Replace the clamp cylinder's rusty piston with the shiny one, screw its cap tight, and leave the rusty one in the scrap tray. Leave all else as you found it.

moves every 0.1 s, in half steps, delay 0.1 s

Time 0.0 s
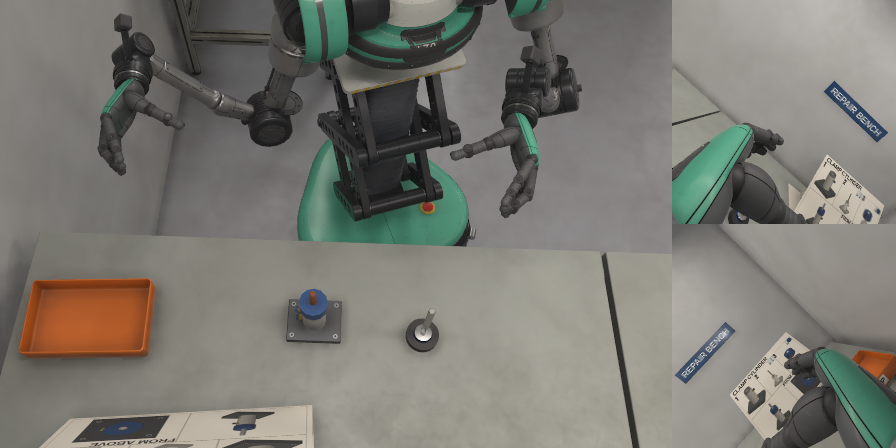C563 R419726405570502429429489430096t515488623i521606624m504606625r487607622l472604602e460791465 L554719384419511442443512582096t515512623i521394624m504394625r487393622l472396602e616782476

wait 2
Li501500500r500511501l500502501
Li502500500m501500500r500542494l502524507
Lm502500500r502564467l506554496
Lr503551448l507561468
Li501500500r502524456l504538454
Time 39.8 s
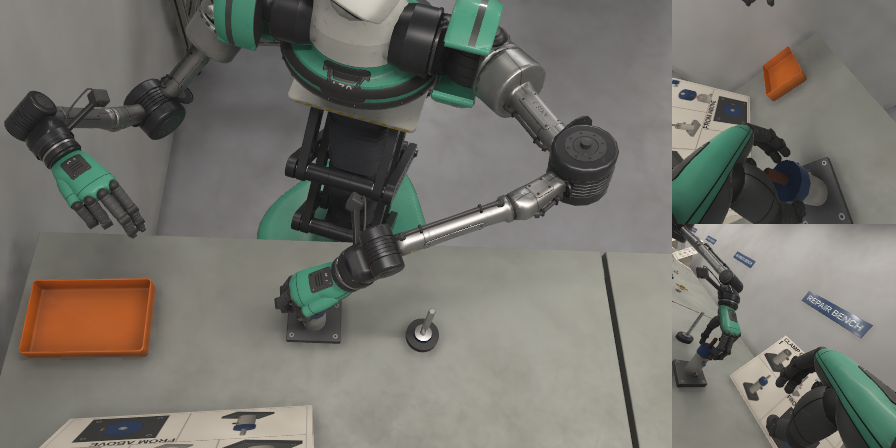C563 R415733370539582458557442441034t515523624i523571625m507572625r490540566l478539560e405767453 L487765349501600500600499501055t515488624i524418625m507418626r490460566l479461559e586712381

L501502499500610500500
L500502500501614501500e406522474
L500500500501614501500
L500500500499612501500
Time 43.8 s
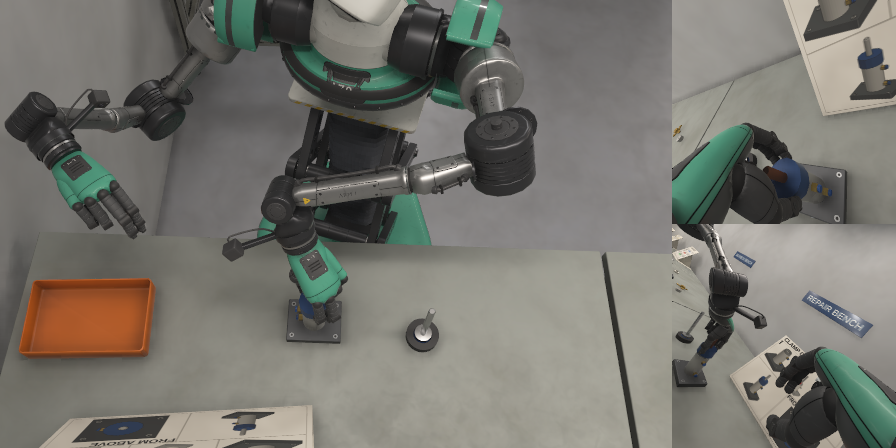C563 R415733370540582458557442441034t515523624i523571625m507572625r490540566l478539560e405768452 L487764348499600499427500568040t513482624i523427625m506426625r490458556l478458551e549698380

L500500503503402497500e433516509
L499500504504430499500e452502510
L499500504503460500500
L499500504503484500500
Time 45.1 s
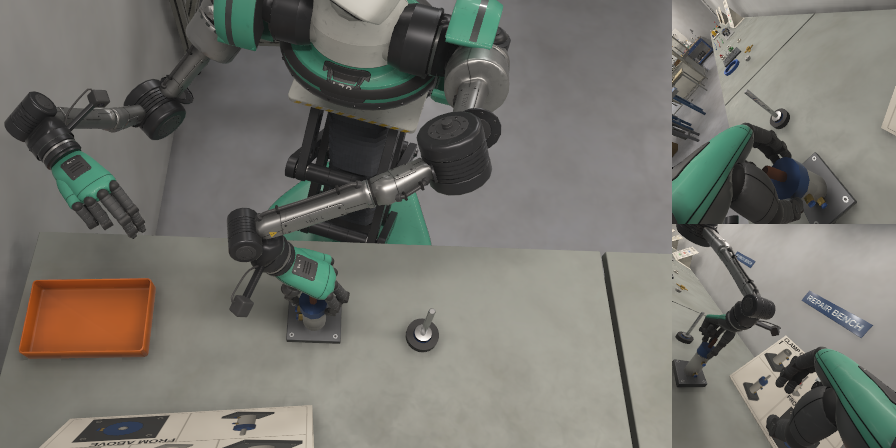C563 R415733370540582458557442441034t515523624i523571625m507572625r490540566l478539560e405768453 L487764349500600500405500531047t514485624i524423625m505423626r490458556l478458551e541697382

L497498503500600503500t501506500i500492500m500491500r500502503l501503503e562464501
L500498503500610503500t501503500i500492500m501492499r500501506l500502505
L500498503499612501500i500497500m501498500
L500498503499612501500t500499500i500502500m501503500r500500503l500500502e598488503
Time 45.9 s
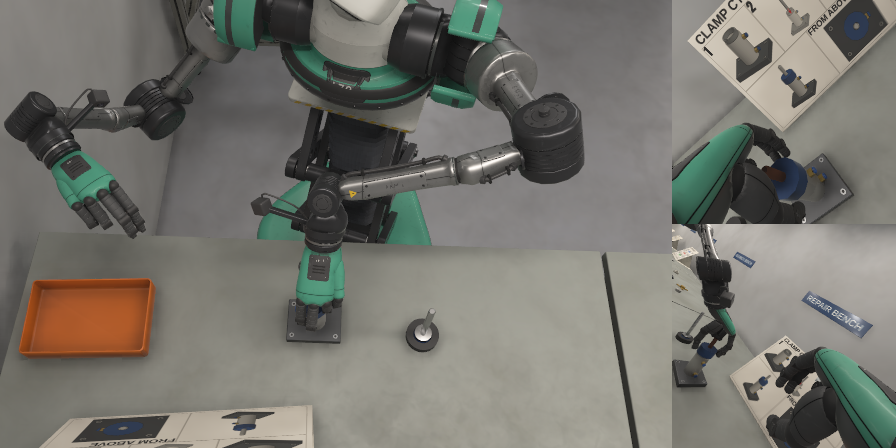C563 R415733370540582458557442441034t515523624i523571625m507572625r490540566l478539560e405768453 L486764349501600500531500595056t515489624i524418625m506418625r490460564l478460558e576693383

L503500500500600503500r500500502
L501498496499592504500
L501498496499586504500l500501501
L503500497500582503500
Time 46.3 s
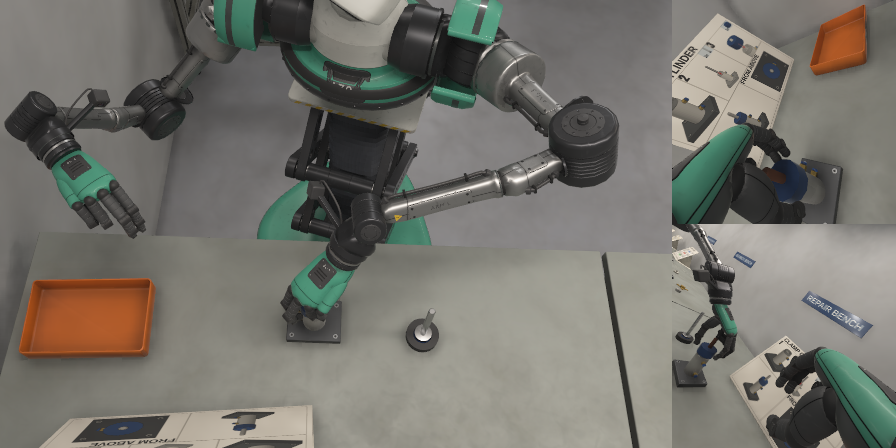C563 R415733370540582458557442441034t515523624i523571625m507572625r490540566l478539560e405768453 L486764350501600499585500553055t515489624i524418625m506418625r490460566l479460559e588700385

L503500497501582501500
L503500497501584501500
L503502497501590501500
L501502499501602501500
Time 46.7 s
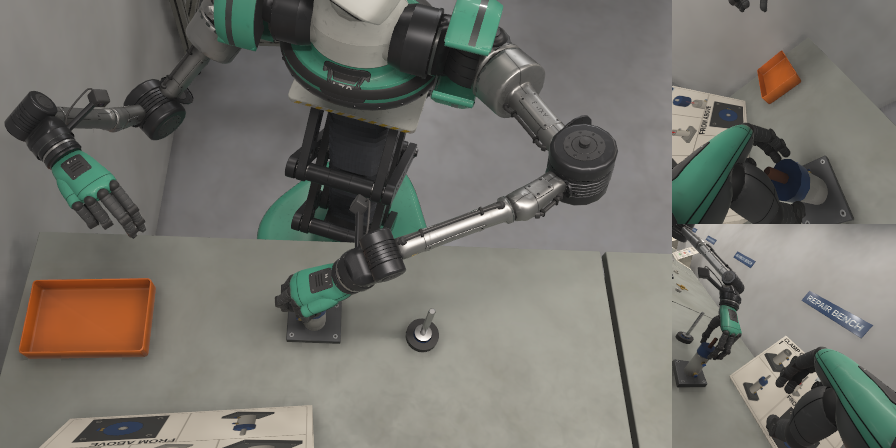C563 R415733370540582458557442441034t515523624i523571625m507572625r490540566l478539560e405768452 L487764350501600499600499494055t515489624i524418625m506418625r490460566l479461559e586710381

L501502499501610501500e424536470
L500502500501612501500
L500500500500612500500
L500502500500614500500e381510486
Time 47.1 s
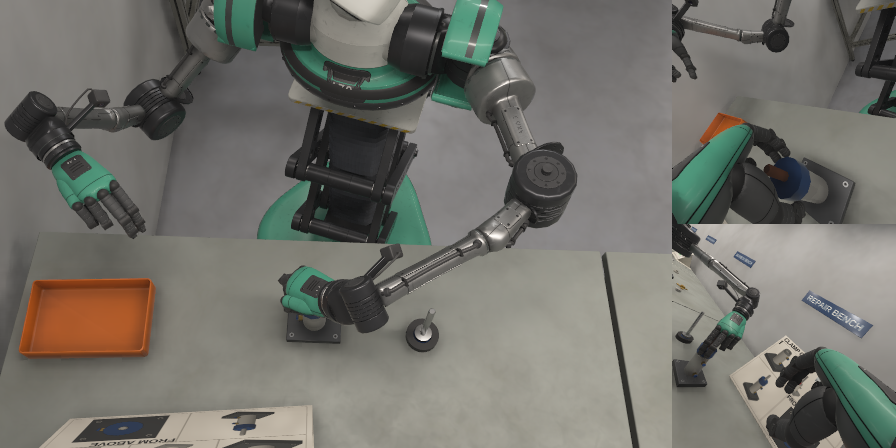C563 R415733370539582458557442441034t515523624i523571625m507572625r490540566l478539560e405768453 L487765349499600499565500424055t515489624i524418625m506418625r490460566l479461559e569717376

L500500500500600500500
L499500501500572500500
L501500501500542497500
hold
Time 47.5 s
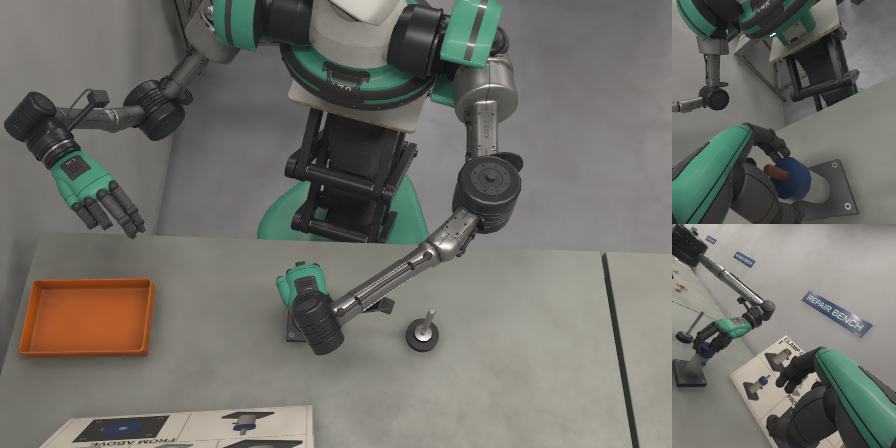C563 R415733370540582458557442441034t515523624i523571625m507572625r490540566l478539560e405768452 L487765349499600500517500401055t515489624i524418625m506418625r490460566l479461559e552718375

L501498501500504497500
hold
L500500500
Lt500495500i500505500m500505500
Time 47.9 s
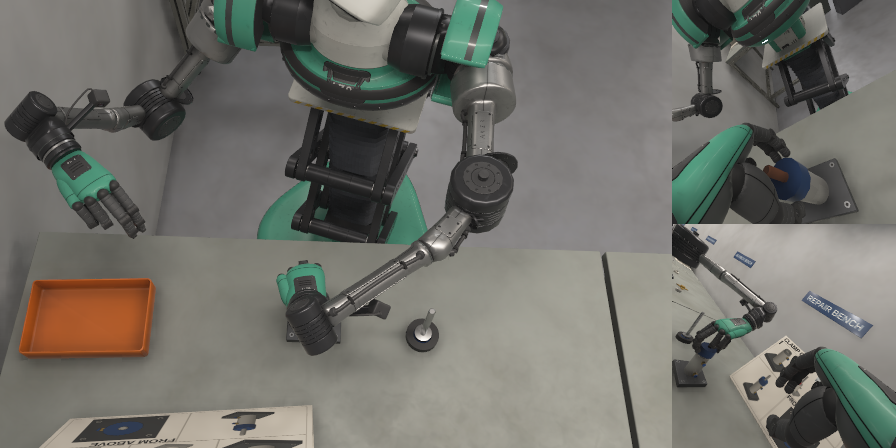C563 R415733370540582458557442441034t515523624i523571625m507572625r490540566l478539560e405768452 L487765349500600500515500401055t515489624i524418625m506418625r490460566l479461559e551718376

hold
L501500501500498500500t500495500i500505500m500505500
L500500500500496500500t500496500i500505500m500505500
Lt500501500i500505500m500505500
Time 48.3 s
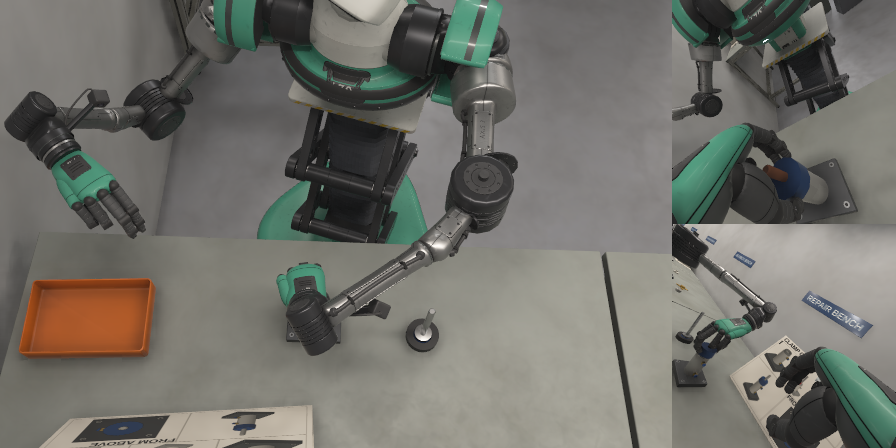C563 R415733370540582458557442441034t515523624i523571625m507572625r490540566l478539560e405768452 L487765349500600500516500401046t514484624i524424625m506423626r490460566l479461559e552718375

L500498500500496500500t501495499i500503499m500503499
L500498500500488500500t502477495i499511498m500511496r500500498l500500498
L500498500500468500500t504460487i498518495m499518493r500500497l501500497e534494498
L500498500500442500500t505455483i497522494m499521492
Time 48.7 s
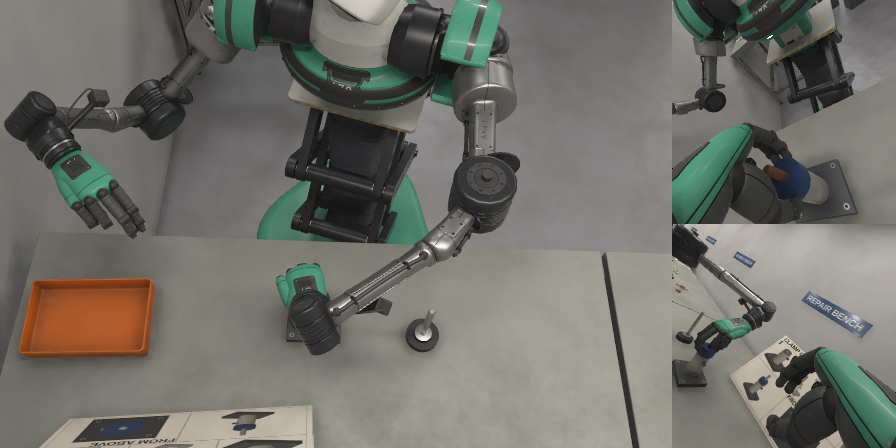C563 R415733370540582458557442441034t515523624i523571625m507572625r490540566l478539560e405768452 L487765349500600500527500404042t514482624i524425625m506425625r490460564l479461558e555717375

L501498501500414500500t505455483i497524494m499522492r500500497l501499497
L501496501500394500500r500500497e614490512
L500496503500388500500i497524493l500500498
L499496501500388500500t507455482i497524493r500500497l500500498e597472526
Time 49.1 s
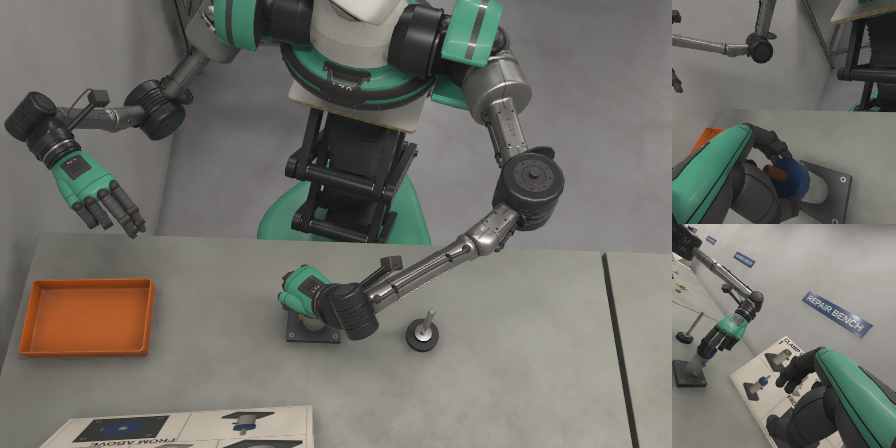C563 R415733370540582458557442441034t515523624i523571625m507572625r490540566l478539560e405768452 L487765349501600500582499443041t513482624i524426625m506426625r491460561l479460555e575715377

L499496501500390500500
L499496501501394501500t508455482r500499497l500499498e563450531
L497496503501406501500
L497496503500416500500e511438520
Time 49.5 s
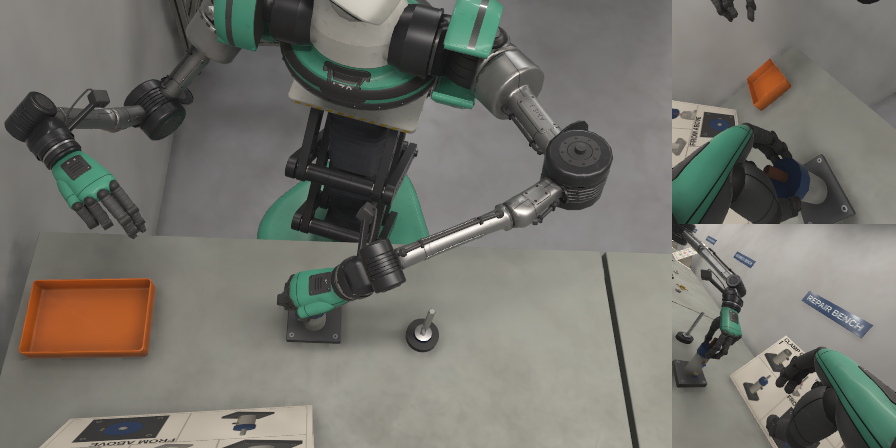C563 R415733370540582458557442441034t515523624i523571625m507572625r490540566l478539560e405768452 L487765349500600501599500515041t512482624i524426625m506426625r491459558l479460553e588707383

L497496503500420500500r499499499l500499499
L496496504500420500500e487452510
L497496503500418497500e477472500
L497496503500412497500t510455482r500499499l500499499
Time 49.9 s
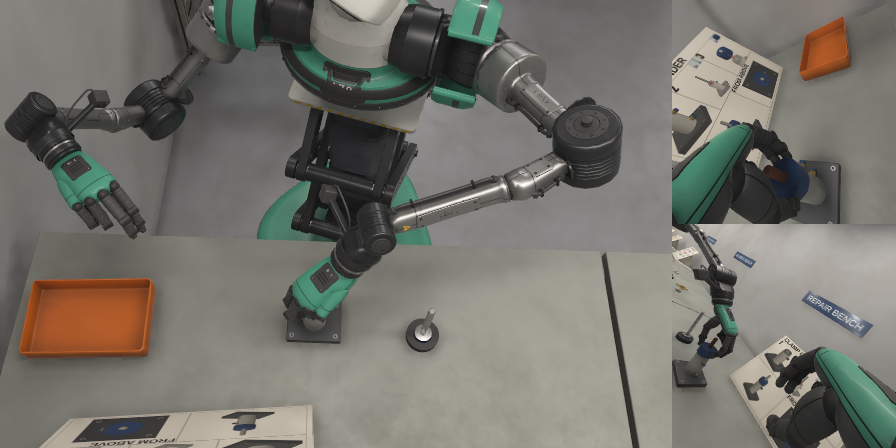C563 R415733369540582458557442441034t515523624i523571625m507572625r490540566l478539560e405768452 L487765349499600501574500567040t511482624i524426625m506426625r490458557l478459552e587697385

L497498503500400497500
L497498503501392496500e414462488
L497498503500388494500
L496498501500386494500t511455482
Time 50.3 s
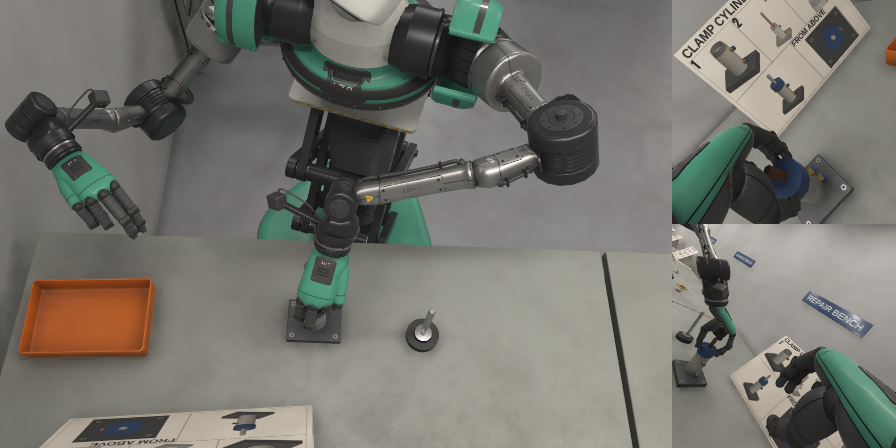C563 R416733369540582458557443441034t515523624i523571625m507572625r490540566l478539560e405768452 L487764349499600500508500600040t512482624i524426625m506426625r490458556l478458551e572692383

L496496501501386496500e390494492
L499496501501386496500
L497496500503386494500e400514499
L497496500504386496500
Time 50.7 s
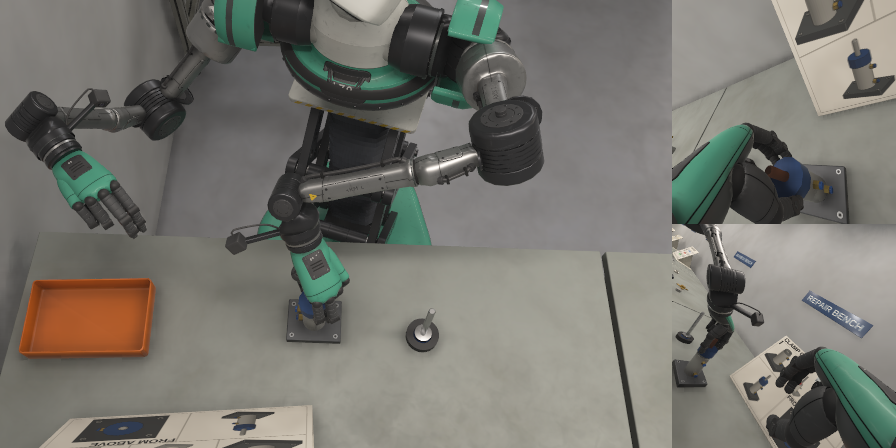C563 R415733370539582458557442441034t515523624i523571625m507572625r490540566l478539560e405768452 L487764349499600500433500574041t516482624i524426625m506427625r490458556l478458551e551692381

L497496500503386497500
L497496500500404497500e439530503
L497496500500434497500
L497496500501464499500t505455482i497525493m500520493r500499500
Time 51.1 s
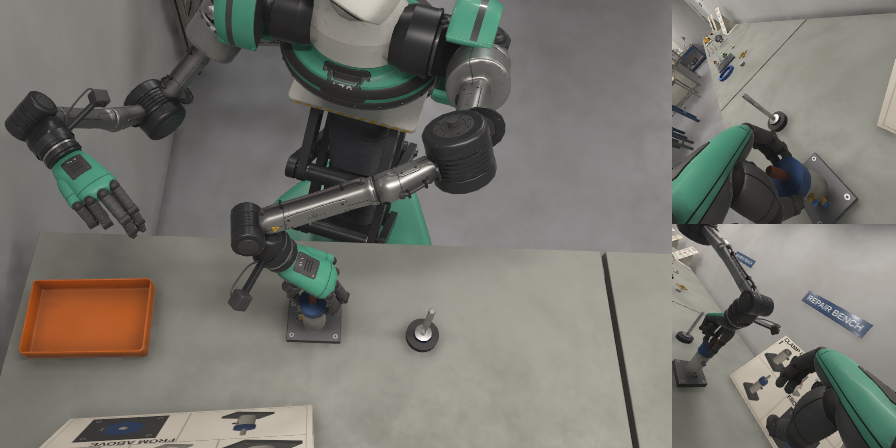C563 R415733370539582458557442441034t515523624i523571625m507572625r490540566l478539560e405768453 L487764349500600499401500516040t517482624i524426625m506427625r490458556l478458551e539698382

L499496499501486499500
hold
hold
L497474500
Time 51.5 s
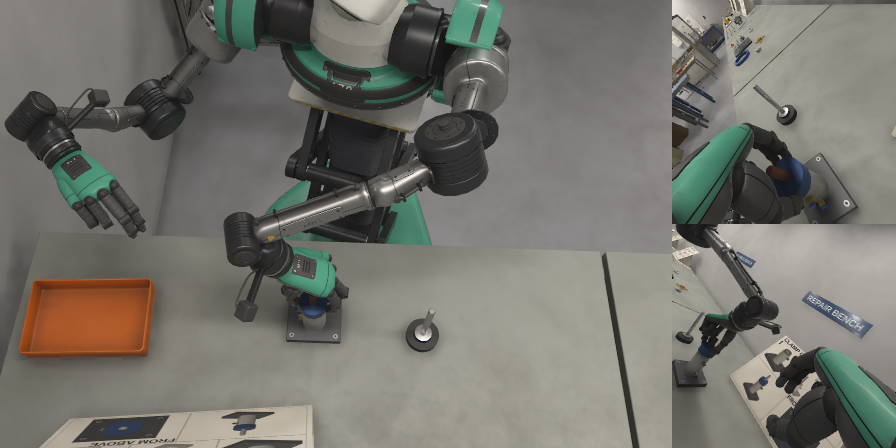C563 R415733370540582458557442441034t515523624i523571625m507572625r490540566l478539560e405768453 L487763349500600500400500510041t516482624i524425625m506427625r490457556l478458551e538699382

L499450499e496468513
L500432500e495456518
L499428501t504455482e497458520
L499430501499510499500
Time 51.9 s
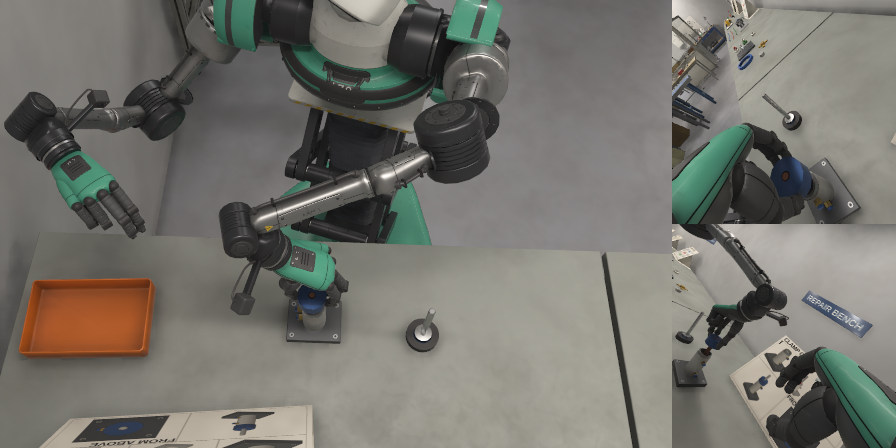C563 R415733370540582458557442441034t515523624i523571625m507572625r490540566l478539560e405768452 L487751349500600500400500510040t517482624i524425625m506427625r490457556l478458551e538692384

L501434501496520496500e504456521
L508442500494530494500e509450524
L517446498493536493500e522450523
L537462495493538493500e545460512
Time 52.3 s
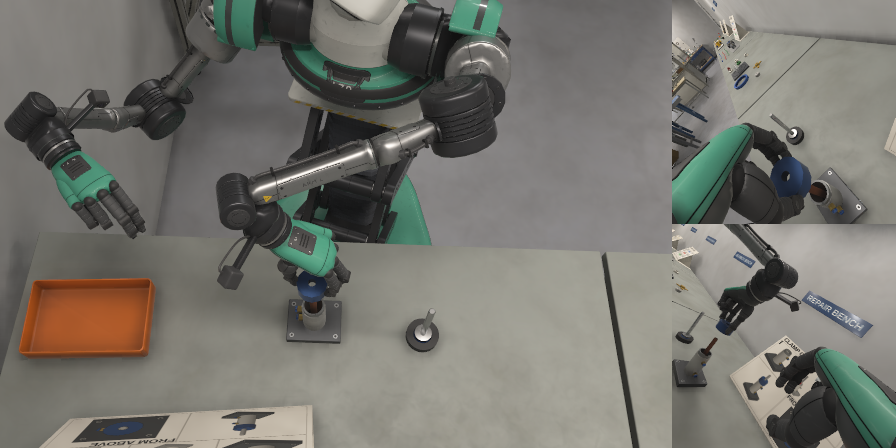C563 R415733370540582458557442441034t515523624i523571625m507572625r490540566l478539560e405768453 L488739349503600496404505529040t516482624i524426625m506427625r490457556l478458551e540682389

L554478493493538493500t503455482e568466507
L568488490493538493500e581472506
L572492489495538491500e586478509
L572494492495536491500e589484512
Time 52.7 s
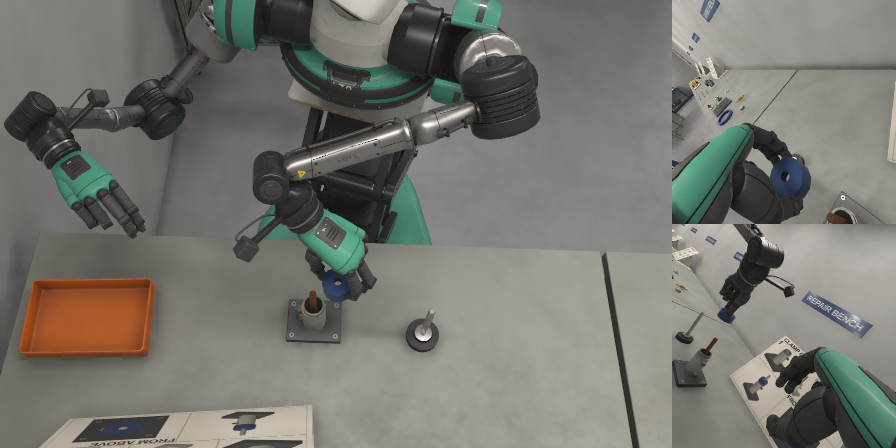C563 R415733370540582458557442441034t515523624i523571625m507572625r490540566l478539560e405768453 L502736346507599490416512554040t515482624i524426625m506426625r490457556l478458551e556676391

L571494493493536493500e590488516
L571494493493538493500e596498516
L572496492493538493500e600512515
L572496492493538493500e601516522
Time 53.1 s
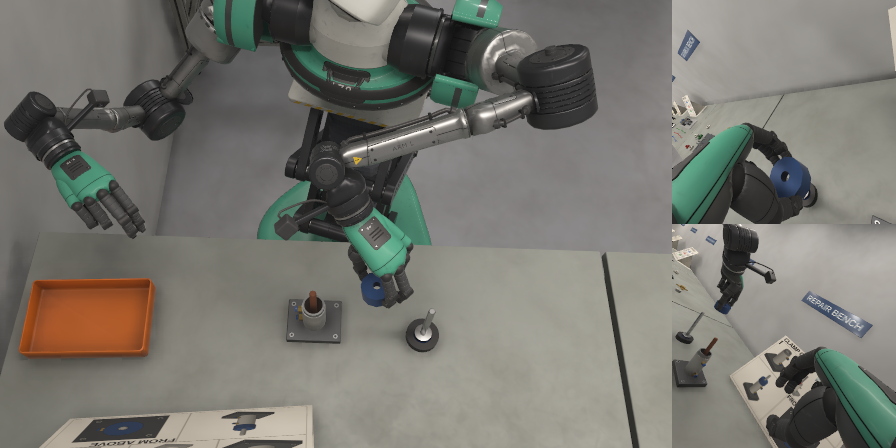C563 R415733370540582458557442441034t515523624i523571625m507572625r490540566l478539560e405768452 L517735344509598483435519574040t515482624i524426625m506426625r490457556l478458551e577676394

L571496493493536493500e606530523
L571496496493536493500e613554522
R504500499501502501500 L571496496493538493500e614578524
R524498493506504503500 L571496496493538493500e611592532
